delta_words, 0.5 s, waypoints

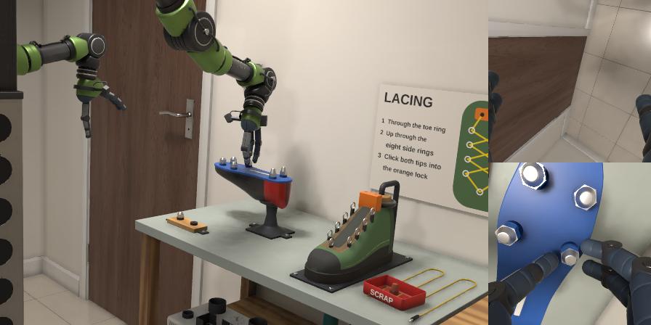R 36 321 1718, 1 100 4, 30 -4 95, 22, tips 0 -20 145, 12 19 146, -12 19 147. L -424 250 1856, 33 85 42, -53 53 -66, 126, tips 0 75 145, 12 -74 147, -12 -74 147. Base. Camera 1287, 1 19 98, 100 -6 0

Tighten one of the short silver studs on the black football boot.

R down 3 near 1 tipnear 1 ccw 25t500501500i500500500m500500500 L right 0 B500500500
